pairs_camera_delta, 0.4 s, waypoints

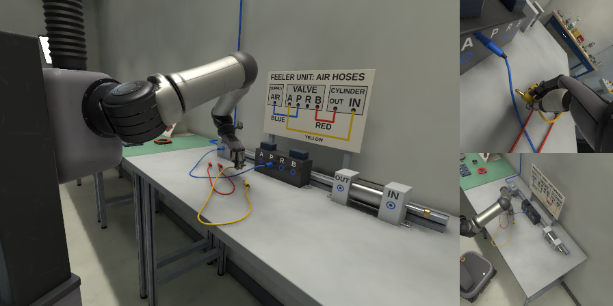R 27 45 874, 1 96 29, 49 25 -84, 7, tips 11 33 106, 20 53 106, 5 52 105, -8 36 47. Base. Camera 319, 5 -97 -26

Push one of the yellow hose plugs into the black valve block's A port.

position x=+34 y=-8 z=+31 rotation rx=+0.8 ry=-0.8 rz=-1.0 grip=-7 thumb thumb_x=+4 thumb_y=+25 thumb_z=-10 index index_x=-2 index_y=-11 index_z=-4 middle middle_x=+0 middle_y=-11 middle_z=-5 ring ring_x=+0 ring_y=+0 ring_z=+0 | base forward=+0 left=+0 turn_left=+0.0
